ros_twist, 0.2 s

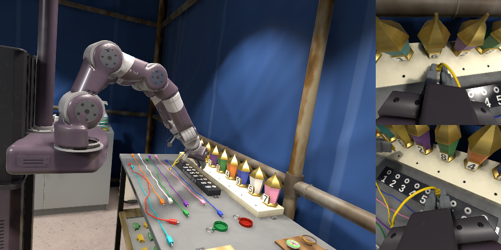R 578 6 917, 58 40 -71, 57 -82 0, 11. L 649 229 914, 68 -19 -71, -27 -96 -1, 11. Base. Camera 81 -902 1223, 40 91 -12, 91 -39 12

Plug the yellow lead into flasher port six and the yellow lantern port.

right_twist: {linear: {x: -0.005, y: 0.000, z: -0.024}, angular: {x: 0.00, y: 0.00, z: 0.00}}
right_gripper: {position: 0.000}
left_twist: {linear: {x: -0.001, y: 0.006, z: -0.021}, angular: {x: 0.00, y: 0.00, z: 0.00}}
left_gripper: {position: 0.000}
cmd_vel: {linear: {x: 0.000, y: 0.000}, angular: {z: 0.00}}
